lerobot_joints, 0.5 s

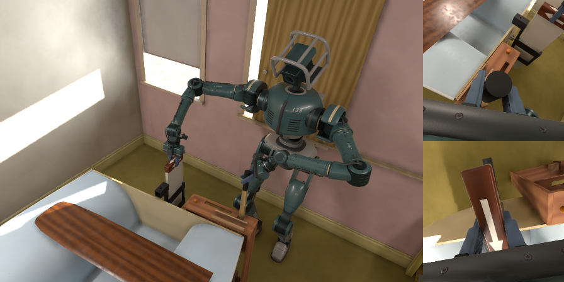R joints 96 69 -121 90 91 -62 10, 447 -442 812, 4 0 -100, -18 98 -1, 30. L joints 85 39 -98 123 -129 44 -137, 433 -10 936, 40 -60 -69, -83 -56 0, 26. Torso joints 371. Base. Camera 1357 470 1873, -66 -48 -58, -61 79 4
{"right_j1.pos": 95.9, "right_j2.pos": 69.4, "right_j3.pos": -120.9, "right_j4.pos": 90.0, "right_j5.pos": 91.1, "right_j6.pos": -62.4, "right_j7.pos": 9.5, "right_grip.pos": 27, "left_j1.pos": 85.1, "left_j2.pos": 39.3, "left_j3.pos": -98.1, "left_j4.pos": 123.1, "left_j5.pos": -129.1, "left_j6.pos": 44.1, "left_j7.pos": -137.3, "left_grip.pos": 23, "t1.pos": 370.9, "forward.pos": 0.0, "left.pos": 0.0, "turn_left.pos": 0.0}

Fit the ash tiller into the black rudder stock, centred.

{"right_j1.pos": 92.9, "right_j2.pos": 68.1, "right_j3.pos": -120.8, "right_j4.pos": 87.3, "right_j5.pos": 91.9, "right_j6.pos": -59.9, "right_j7.pos": 7.9, "right_grip.pos": 0, "left_j1.pos": 99.3, "left_j2.pos": 39.8, "left_j3.pos": -89.8, "left_j4.pos": 123.6, "left_j5.pos": -106.9, "left_j6.pos": 50.8, "left_j7.pos": -143.1, "left_grip.pos": 1, "t1.pos": 371.1, "forward.pos": 0.1, "left.pos": -0.1, "turn_left.pos": 0.0}
